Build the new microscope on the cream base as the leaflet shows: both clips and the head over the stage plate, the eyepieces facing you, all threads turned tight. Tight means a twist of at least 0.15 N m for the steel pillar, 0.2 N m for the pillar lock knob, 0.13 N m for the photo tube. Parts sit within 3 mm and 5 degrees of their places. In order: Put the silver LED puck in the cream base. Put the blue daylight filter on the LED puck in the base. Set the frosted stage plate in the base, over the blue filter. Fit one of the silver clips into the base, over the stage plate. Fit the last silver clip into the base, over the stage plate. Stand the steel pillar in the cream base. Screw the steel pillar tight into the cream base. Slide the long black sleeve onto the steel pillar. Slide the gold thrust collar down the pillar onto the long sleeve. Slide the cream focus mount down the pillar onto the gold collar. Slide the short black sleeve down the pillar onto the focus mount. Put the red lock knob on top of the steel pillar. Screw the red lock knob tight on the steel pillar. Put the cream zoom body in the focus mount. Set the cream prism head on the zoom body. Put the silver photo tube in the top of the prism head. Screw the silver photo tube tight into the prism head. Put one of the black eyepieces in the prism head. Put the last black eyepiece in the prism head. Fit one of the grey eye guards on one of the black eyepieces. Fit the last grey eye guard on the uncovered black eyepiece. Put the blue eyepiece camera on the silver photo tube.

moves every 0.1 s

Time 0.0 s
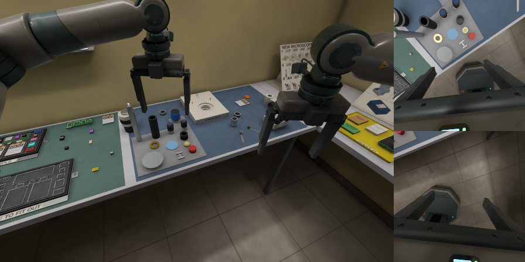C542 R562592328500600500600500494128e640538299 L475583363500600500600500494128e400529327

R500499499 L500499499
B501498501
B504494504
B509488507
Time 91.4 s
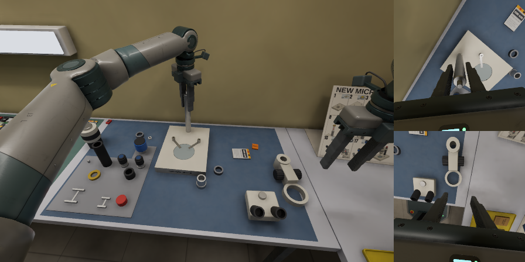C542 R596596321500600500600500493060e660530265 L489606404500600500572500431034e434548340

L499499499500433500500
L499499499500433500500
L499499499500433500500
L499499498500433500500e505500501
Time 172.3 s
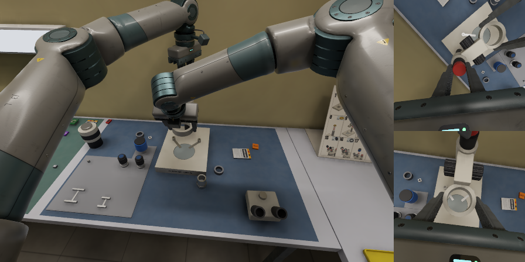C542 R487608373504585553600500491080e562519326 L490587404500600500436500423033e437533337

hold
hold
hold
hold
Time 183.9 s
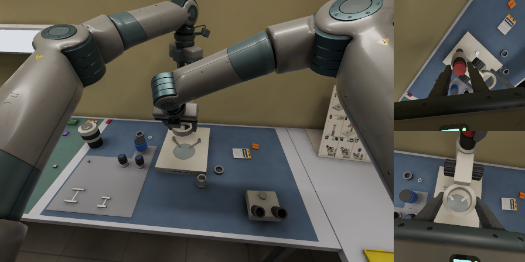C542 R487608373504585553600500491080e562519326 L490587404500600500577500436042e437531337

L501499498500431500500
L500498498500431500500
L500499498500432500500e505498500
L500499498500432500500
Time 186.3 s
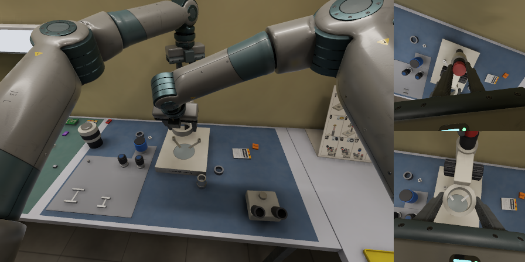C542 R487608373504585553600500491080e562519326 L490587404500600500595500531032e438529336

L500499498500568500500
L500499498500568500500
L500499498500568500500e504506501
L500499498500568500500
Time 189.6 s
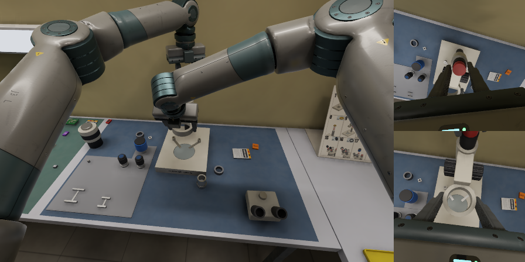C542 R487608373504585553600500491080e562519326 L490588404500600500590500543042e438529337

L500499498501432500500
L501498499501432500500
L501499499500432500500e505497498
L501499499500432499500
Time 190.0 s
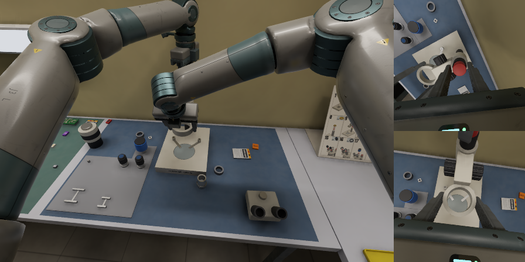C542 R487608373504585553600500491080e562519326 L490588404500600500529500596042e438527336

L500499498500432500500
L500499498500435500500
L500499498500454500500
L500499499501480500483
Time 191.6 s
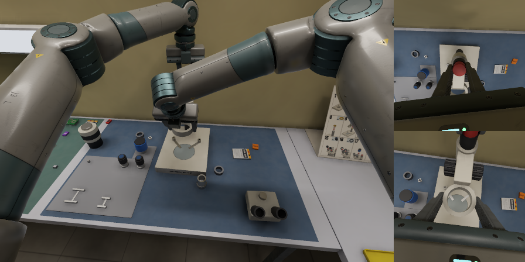C542 R487608373504585553600500491080e562519326 L490588404500600500600500501033e437530337

L500499497500569500500
L500499498500568500500e504507502
L500499498500568500500
L500499498500568500500e504504501
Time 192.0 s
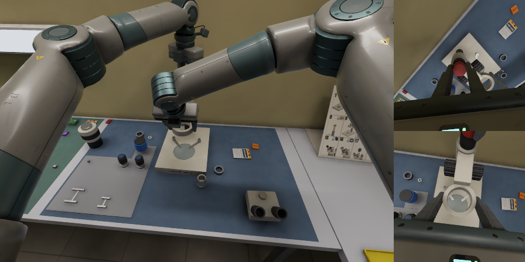C542 R487608373504585553600500492080e562519326 L490588404500600500568500427033e437532337

L500499498500569500500
L500499498500569500500
L500499498500569500500e505504502
L500499498500568500500
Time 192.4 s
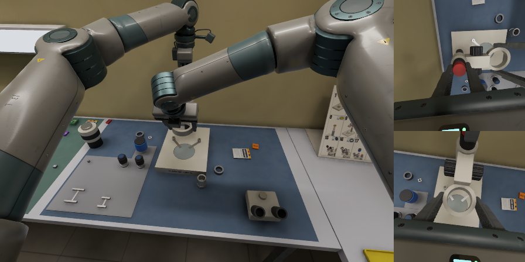C542 R487608373504585553600500492080e562519326 L490588404500600500492500400033e437533337

L500499498500568500500
L500499498500565500500
L500499498500546500500
L500499498500524500500
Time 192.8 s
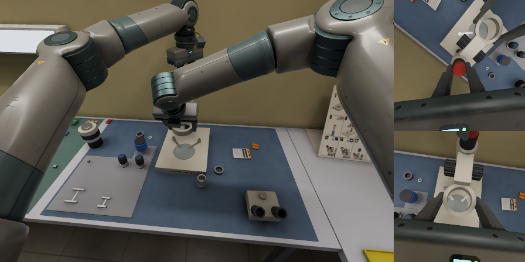C542 R487608373504585553600500492080e562519326 L490588404500600500426500433033e437534338

hold
hold
hold
L500499498500479500510e505496500
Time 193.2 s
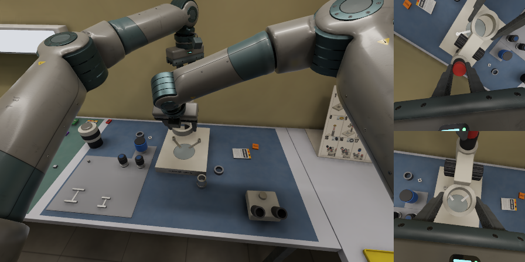C542 R487608373504585553600500492080e562519326 L490588404500600500422500437033e437534338

L500499498500457500509
L500498499500440500500
L500498499500436500500
L500499499500435500500e505500500
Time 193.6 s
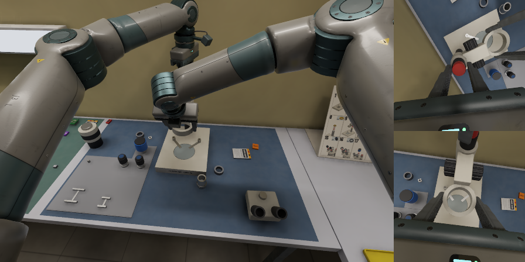C542 R487608373504585553600500491080e562519326 L490588404500600500471500404042e437533337

L501500498500436500500
L501499498500436500500e506497500
L501499498500435500500
L500499499500435500500
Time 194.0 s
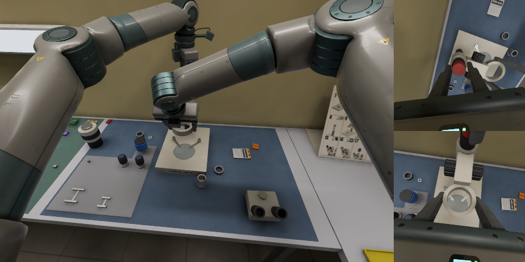C542 R487608373504585553600500491080e562519326 L490588404500600500547500412042e437532337

L500499499500435500500e506497500
L500499499500435500500
L501498499500435500500
L501499498500435500500
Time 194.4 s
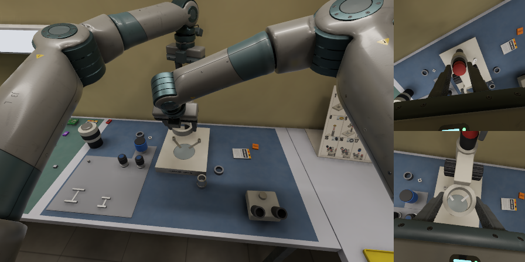C542 R487608373504585553600500491080e562519326 L490588404500600500596500472042e438531337

L501499498500439500500e504499499
L500499498500457500500
L500499499500482500484
L500499499500515500500
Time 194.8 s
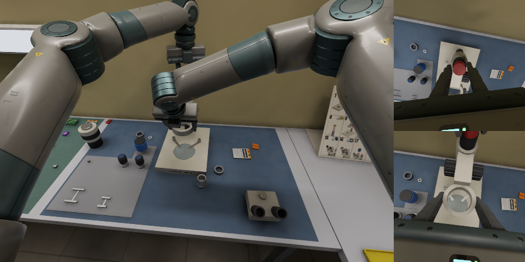C542 R487608373504585553600500492080e562519326 L490588404500600500596500527033e438530337

L500500499500542500500
L500500499500558500500e503505501
L500500499500564500500
L500500499500566500490
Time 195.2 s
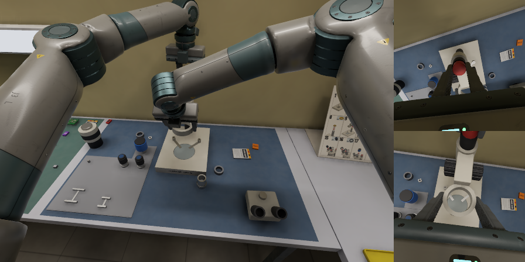C542 R487608373504585553600500491080e562519326 L490588404500600500595500470033e438531337

L501500499500566500500e504505501
L501500499500566500500
L501500498500566500500
L501499498500567500500
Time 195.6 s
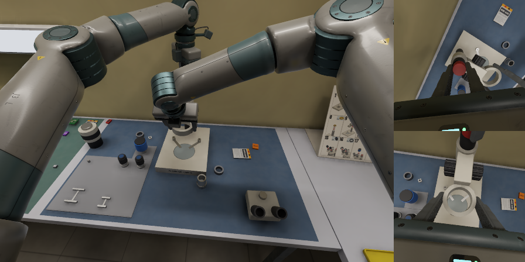C542 R487608373504585553600500491080e562519326 L490588404500600500547500412033e438532337

L501499498500564500500e503504501
L501499498500545500500
L501499498500524500500
hold
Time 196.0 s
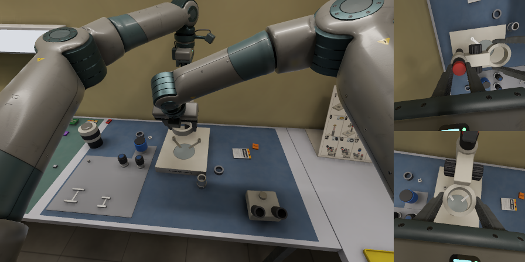C542 R487608373504585553600500491080e562519326 L490588404500600500492500400033e437532337

L501499498
hold
R500500499500500500522 L501499498500502500513
hold
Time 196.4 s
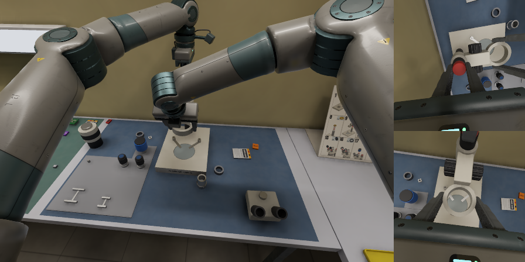C542 R487608373504585553600500491088e562519326 L490588404500600500490500400041e437532337

hold
R501499499
R501497497 L500497498
R500484489 L499485498500499500500
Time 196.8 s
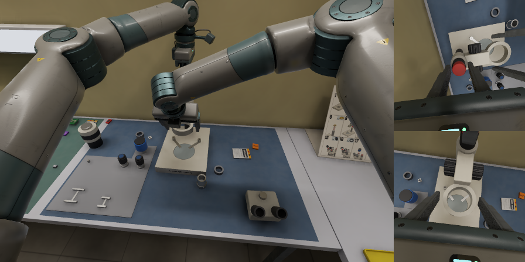C542 R487608373505585553600500491102e562519326 L490588404500600500489500401046e437532337

R500468479 L495473498500497500500
R504453468499500500500 L478470495500492500500
R513449460497500500500 L459477492500486500500
R531456457494500501500 L439492490500479500500e446496493
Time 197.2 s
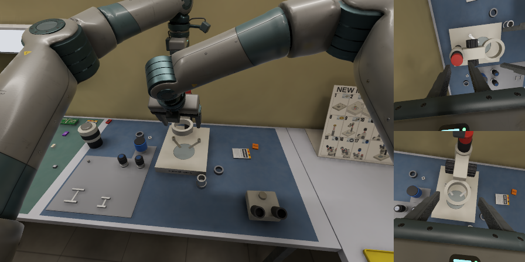C542 R489595364504585552600500491102e565509322 L483579402500600500497500400046e432528336

R548467458492500501500 L430503490500474500540e438501490
R563479461490500501500 L426512490500470500540e434505486
R570486463489500501460 L427516489500468500528
R574493464488500501460e576501476 L426519489499466500500
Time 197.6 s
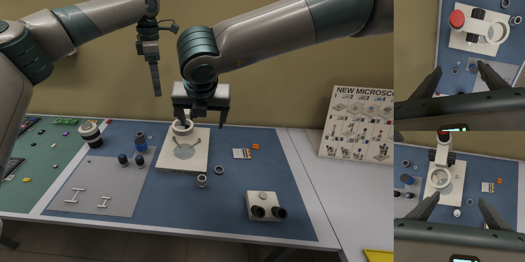C542 R508586351503590543600501492093e588503315 L458582399500600501531501405094e409529330

R574497466488500501466e577506472 L426521489499465500500
R575500468487500500500e576511469 L426523489499464500500
R576503469487500500500e573518467 L427524489500463500500
R576505470487500501500e572522463 L428525489500463500500
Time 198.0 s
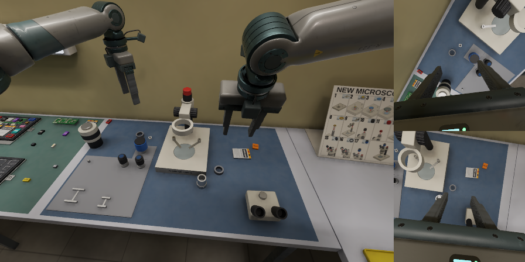C542 R534585341502595530600500492059e615505305 L432590395500600500568500427094e389534322

R576507470487500501500e570526459 L428526489500464500500
R576508471487499501500e565528456 L429527489500466500500
R577510472488499500500e560531453 L429528489500468500500
R576511473488500500500e556532451 L429530489500470501500
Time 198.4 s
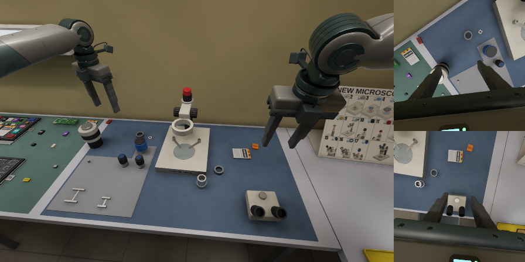C542 R560588332500599516600501493059e639514290 L407600391501600500592500462094e374540312

R576513474489500500500e549533450 L431531490500472501500
R572514476490500500500e542532452 L442529492500478500500
R566515479492500500500e534529456 L454525493500484500500
R554515483494500500500 L473516495500491500500
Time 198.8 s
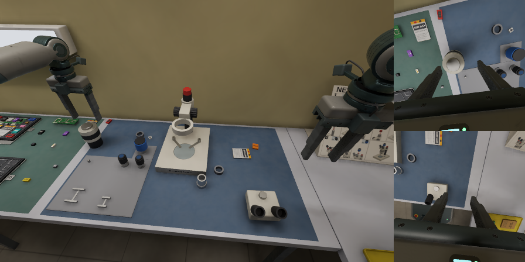C542 R585592324500600504600501494059e656525273 L386611388501600500600499490094e365545305

R541514487495500500500
R525510492
hold
hold
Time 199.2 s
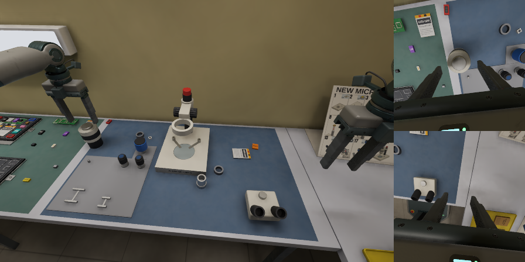C542 R596596321499600500600501494059e660531266 L382613387500600500600500494094e364546304

hold
L500499499
hold
hold
L501510500
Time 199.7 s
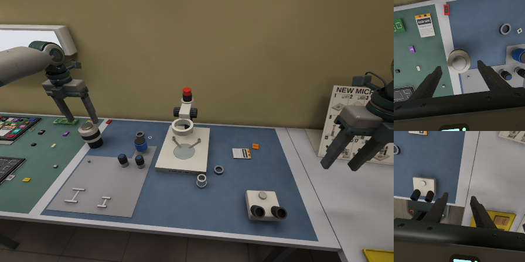C542 R596596321500600500600500494059e661531266 L382613387500600500600500494094e364546304

L500522500
L500530500
L500531500
L500528500
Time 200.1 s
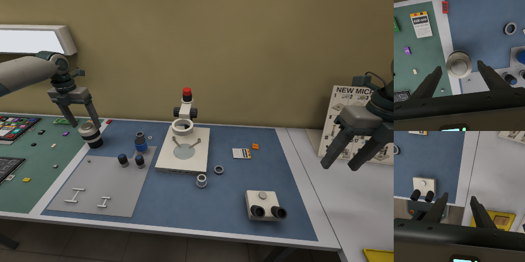C542 R596596321500600500600500494059e661531266 L382622388500600500600500494094e364550304

L500524500501500501500
L500515500
hold
L500501499
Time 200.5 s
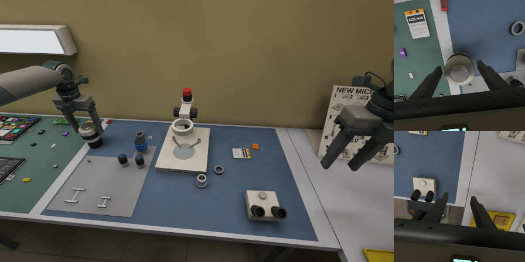C542 R596596321500600500600500494059e661531266 L382629388500600500600500494094e364553304

hold
L500499498500500500460
L501499499500500500460
L501499499500500500460
hold
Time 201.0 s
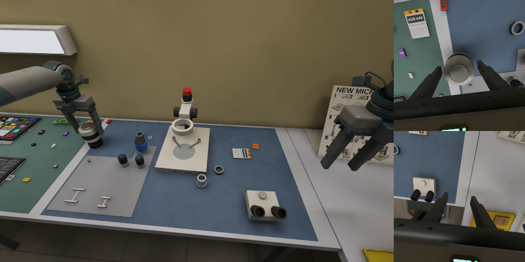C542 R596596321500600500600500494059e661531266 L382629388500600500600500494089e364553304

hold
L500499499500500500460
L500499499500500500490
L500499499500500500490
L500499499500500500490
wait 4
L505483498e503490503
L513467497
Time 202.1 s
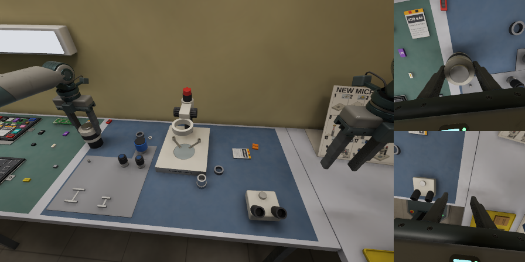C542 R596596321500600500600500494059e661531266 L383629388500600500600500494071e364553304

L531450494
L548442490
L562442488
L568445488e519475515
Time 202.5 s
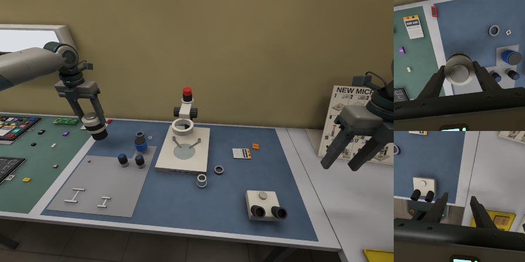C542 R596596321500600500600500494059e661531266 L397611386499600500600501494071e366545305

L571451487e522475516
L573453487500501499500e527476520
L574455486e531477522
L575456486e535475523
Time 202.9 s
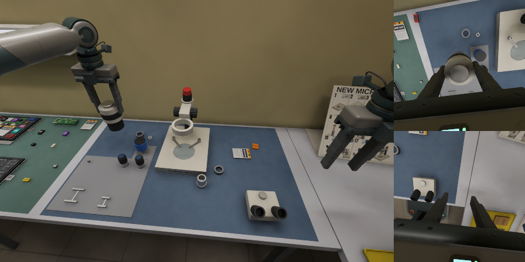C542 R596596321500600500600500494059e661531265 L421595382500600500600500493071e374537311

L576458485500501500500e539474523
L576460485e543474523
L576462485e547475523
L577464485e551476522
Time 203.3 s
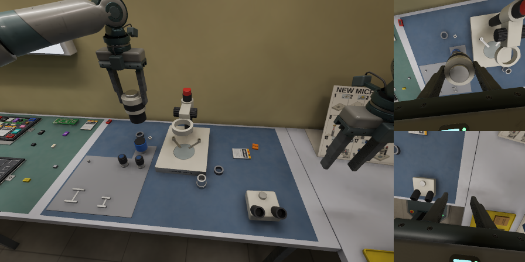C542 R596596321500600500600500494059e660531265 L448582378499600500600501492071e387528319

L577467485e554478521
L578472485e557480519
L574482486e555484517
L566494487e550491515
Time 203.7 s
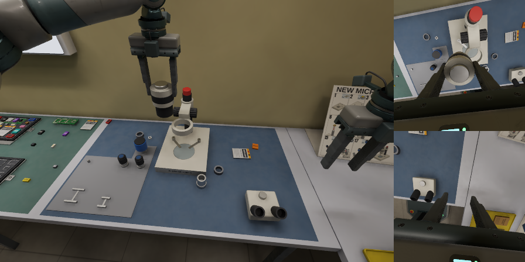C542 R596596321500600500600500494059e660531265 L475573374499600500600501492071e406520326

L544512491500501499500e532503512
L523525495e515513509
L506523498e503512505
Le501508503
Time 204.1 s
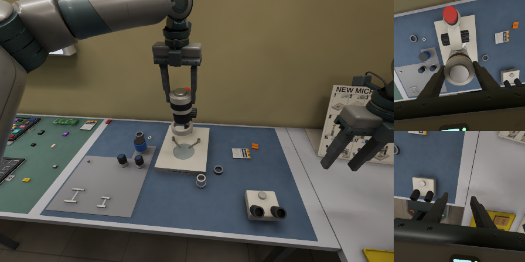C542 R596596321500600500600500494059e660531265 L487579372500600500600500491071e413522330

hold
hold
L499497498
L498498499
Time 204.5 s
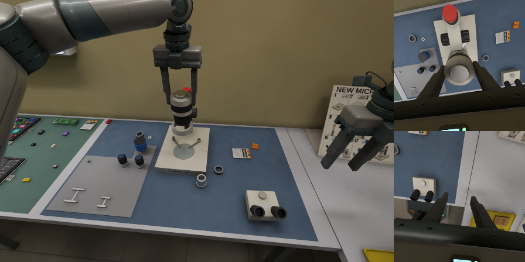C542 R596596321500600500600500494059e660531265 L487580372500600500600500491071e413522330

L497500498
L496503498
L497505498
L498506499
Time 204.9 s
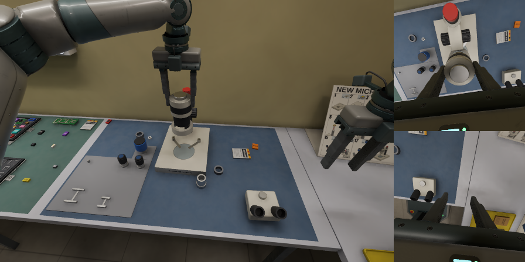C542 R596596321500600500600500494059e660531265 L487582372500600500600500491071e413523330

L499505499
L499505499
hold
L499500498
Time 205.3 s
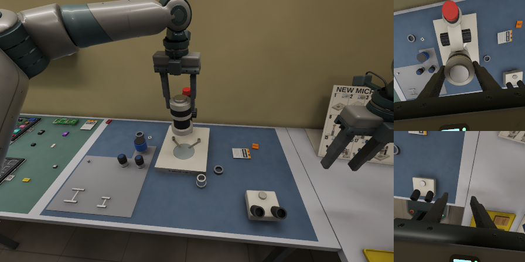C542 R596596321500600500600500494059e660531265 L487585372500600500600500491071e412525330

hold
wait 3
L498497499
hold
hold
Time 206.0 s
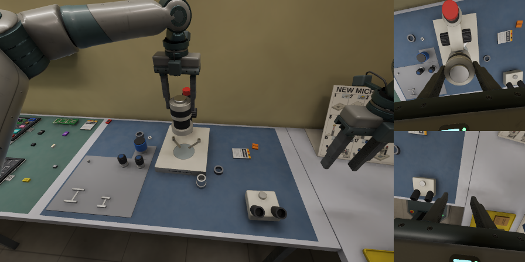C542 R596596321500600500600500494059e660531265 L486585372500600500600500491071e412525330

L498511499
L498523498
L498529498
L498522499
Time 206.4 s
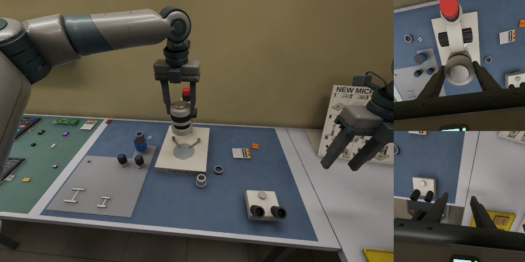C542 R596596321500600500600500494059e660531265 L486591372500600500600500491071e411529331

L499512499
hold
hold
L498500499500500500517
